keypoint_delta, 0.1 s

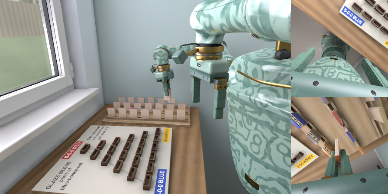R 105 321 1047, 13 99 -9, 58 0 82, 7. L 150 191 503, 0 100 0, -20 0 98, 110. Base. Camera 466, -1 31 95, 100 4 0

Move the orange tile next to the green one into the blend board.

R466501463497499502493499486 L500500500 B500500500
